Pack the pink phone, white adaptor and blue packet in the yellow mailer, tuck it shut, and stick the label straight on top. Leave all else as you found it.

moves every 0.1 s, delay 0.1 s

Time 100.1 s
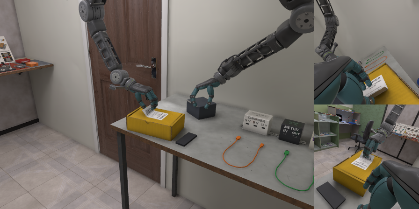C522 R551604507483593467405493530036t515521624i521572625m504573625r487573622e628505466 L493611511537590479419543541033t515478624i523430625m505430625r490459560e419503566

L505503496509500515500t503526495m501488500e485502481
L505504496509500514500t502516496
L506503495508500514500t501501500r500500501e483510464
L506504496508500514500t499487504i500499500e487512461
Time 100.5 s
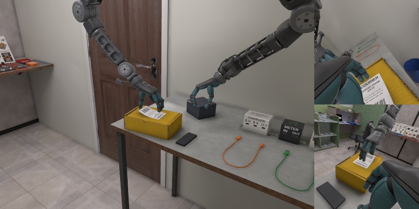C522 R551604507483593467405493530036t515521624i521572625m504573625r487573622e627505466 L495612510517598490413519546089t517515620i524411625m506410625r490460565e413504558

L506505498509500514500t498484504e494514462
L505505497509500515500t498487503
L505505498509500514500t499493501
L502503500506500509500
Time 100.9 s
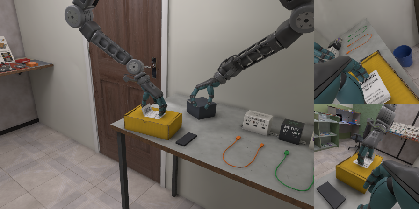C522 R551604507483593467405493530036t515521624i521572625m504573625r487573622e628505466 L496613509496600502412495547075t516500624i524410626m506411625r490460566e411509543

L497504502t500493501i500502500m500500501r500500499
L495505503t500493500i500503500r500500497
L494505504t500496500i500502500
L493505504m500500501r500500497
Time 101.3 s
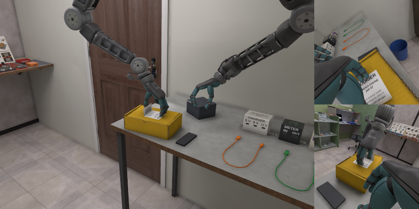C522 R551604507483593467405493530036t515521624i521572625m504573625r487573622e627505466 L497613509489599506412488546067t515493625i524410625m507412624r490460564e411511540

L493504504t500502500m499500501r500499499
L493504504t500503500i500499500
L493504504r500500501
L493504504
